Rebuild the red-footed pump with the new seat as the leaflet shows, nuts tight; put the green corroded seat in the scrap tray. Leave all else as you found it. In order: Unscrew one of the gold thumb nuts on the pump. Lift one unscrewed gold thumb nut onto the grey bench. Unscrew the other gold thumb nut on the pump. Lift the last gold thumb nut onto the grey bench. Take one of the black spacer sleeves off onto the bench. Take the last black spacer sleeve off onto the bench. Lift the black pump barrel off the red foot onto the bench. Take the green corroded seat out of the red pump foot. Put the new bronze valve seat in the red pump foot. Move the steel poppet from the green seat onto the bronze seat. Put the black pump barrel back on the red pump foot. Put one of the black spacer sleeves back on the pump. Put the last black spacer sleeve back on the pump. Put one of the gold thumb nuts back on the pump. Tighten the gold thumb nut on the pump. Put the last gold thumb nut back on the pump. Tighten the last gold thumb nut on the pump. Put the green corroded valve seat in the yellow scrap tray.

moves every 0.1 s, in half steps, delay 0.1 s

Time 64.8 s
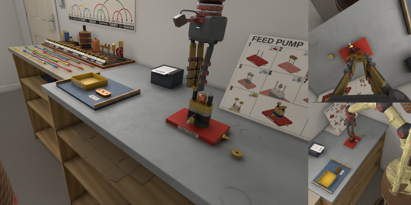C526 R538545380500600500450500587022e466418328

R496496497500386500500
R496496497498386500500
R495496495498386500500
R497496494498386502500
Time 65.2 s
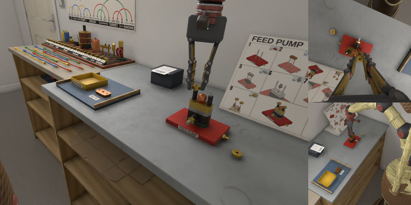C526 R538545380500600500402500522022e465418328

R497496494498386502500
R497496494500386500500
R497496494500386500500
R497496494498386500500
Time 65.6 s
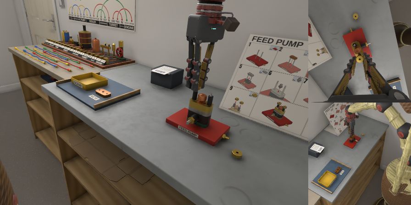C526 R538545380499600500418500442022e465418328

R497496494498386500500
R497496494498386500500
R499496494498390500510
R499496494498410500500
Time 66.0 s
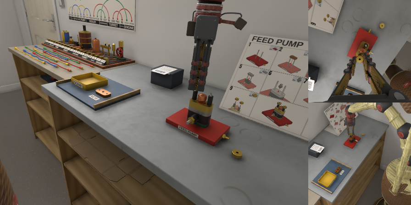C526 R538545380500600500488500401022e465418328

R499496494500434500500
R499496494500464500500
hold
hold
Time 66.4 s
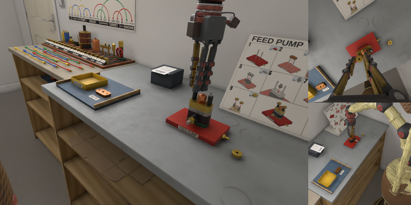C526 R538545379499600500537501407032e465418328

R498498500
hold
hold
R500496496
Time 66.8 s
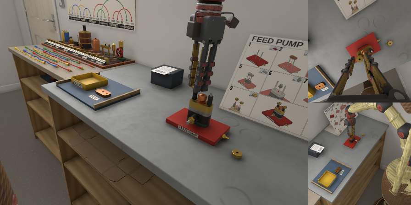C526 R538545380500600500538500407032e465418328

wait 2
R500496498500522500500
R500496498500548500500
R500496496500576500500
R498496496500598500500
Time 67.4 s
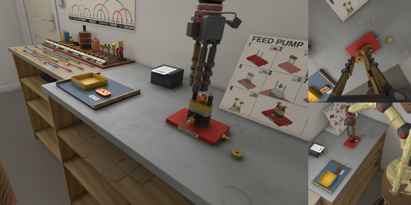C526 R538545380499600500522500402032e466419328

R498496496500610500500
R500498498500612500500
R500498498500610500500
R500496496500610500500
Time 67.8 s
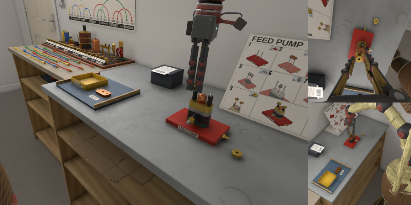C526 R538545380499600500449499414032e466419328

R500496496500610500500
R500496496500612498500
R498496498500612498500
R498496498500610500500
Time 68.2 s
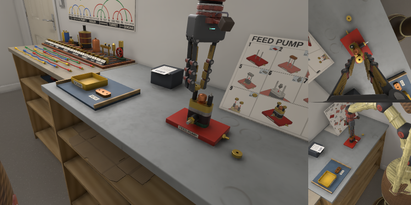C526 R538545380499600500402499478032e466419328

R500498498500610500500
R500498496500612500500
R500496496502612500500
R500496496502610500500
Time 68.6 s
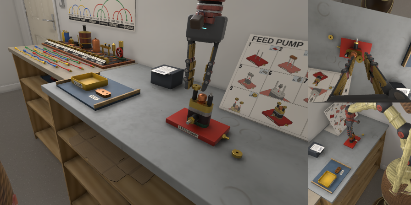C526 R538545380499600499417499556032e466419329

R498496496500610500500
R498496498500610500500
R500496498500612498500
R500496498500608500480
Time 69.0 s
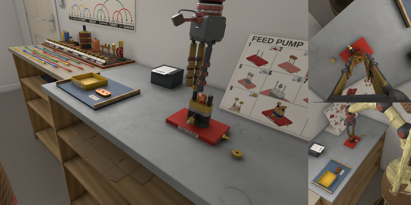C526 R538545380499600500483500599032e466419328

R498496496500588500500
R500496496500560500500
R500498496500512500500
R500498498500466500500
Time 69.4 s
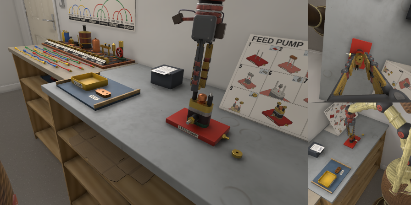C526 R538545380499600500545501589032e466419328

R498496498500426500500
R498496496500400500500
R498496496500390500500
R498496496500388502500
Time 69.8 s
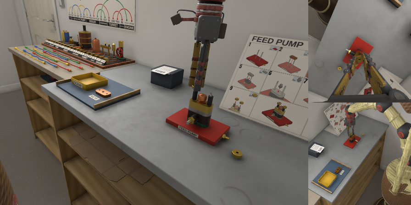C526 R538545380499600500501500600023e466419328

R498496496500390502500
R498496496500390502500
R497496494500388500500
R497496494500388500500
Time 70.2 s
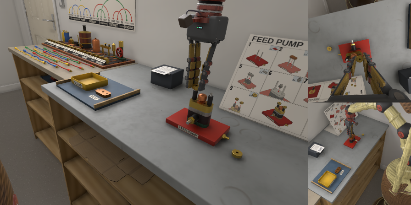C526 R538545380499600500429500570022e466419328

R497496494500390502500
R497496494498390502500
R497496494498388500500
R497496494500388500500
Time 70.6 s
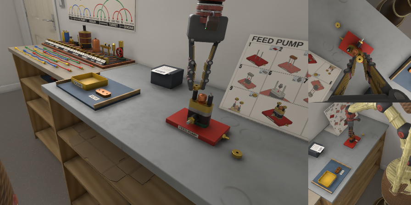C526 R538545380499600500400499496022e465419328

R499496494500390500500
R499496494498390500500
R500494496498388500500
R500494496500388500500
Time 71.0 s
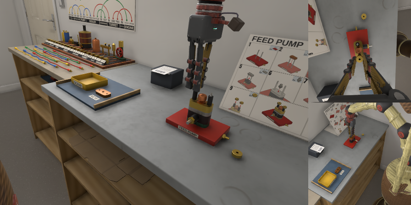C526 R538545380499600500434500425022e465419328

R500494496500390500500
R500492496500394500500
R500492496500412500500
R500492496500436500500
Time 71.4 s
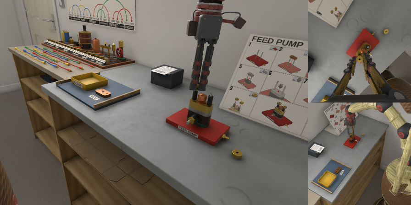C526 R538545380499600500508500400022e465418328

R500494496500466500500
R500494496500488500500
hold
hold
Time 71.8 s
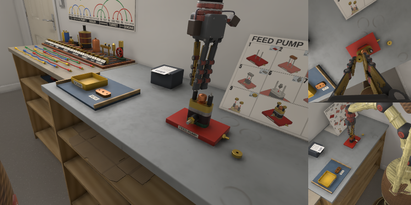C526 R538544380499600500538500407022e465418328

R500482498
R496470499
R486462502500500500500
R470470506
